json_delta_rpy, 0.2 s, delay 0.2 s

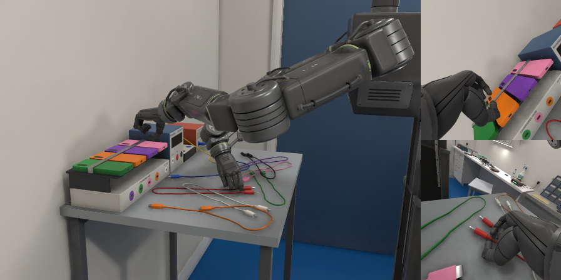R 402 -1 822, -29 -11 -95, -44 90 4, 6, tips 14 25 91, 15 53 92, 5 36 62, -8 34 56, -18 33 50. L 645 126 995, 40 -14 -91, -86 29 -42, 6, tips 14 -26 90, 15 -52 91, 5 -36 62, -8 -34 56, -18 -33 50. Base. Camera 178 1122 1255, 26 -93 -24, -96 -27 1

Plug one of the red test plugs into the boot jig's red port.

{"right": {"thumb": {"thumb_x": -0.1, "thumb_y": 1.2, "thumb_z": -0.1}, "index": {"index_x": 0.0, "index_y": -2.2, "index_z": 0.3}}}
